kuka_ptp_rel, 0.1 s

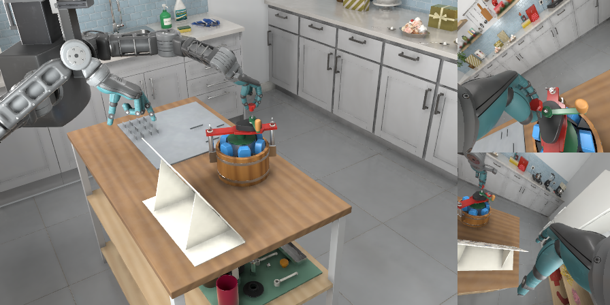R joints 93 96 -58 124 -82 85 -160, 399 -401 494, 0 0 -100, 98 17 0, 72, tips 15 -12 123, 16 105 124, 7 44 75, -10 40 66. L joints 88 14 -87 65 51 -92 91, 695 100 297, 0 0 -100, -76 -65 0, 23, tips 15 -27 124, 23 -66 125, 6 -65 124, -10 -43 56. Torso joints 478. Base. Camera 783 -1483 1035, -10 85 -51, 99 8 -6

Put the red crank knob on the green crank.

R: GRIP(71.4)
L: PTP_REL {A1 -0.14, A2 -0.31, A3 -0.05, A4 -0.40, A5 -0.10, A6 0.18, A7 0.02}
L: GRIP(8.6)
L: SET_thumb({thumb_x -1.5, thumb_y -0.1, thumb_z 0.0})
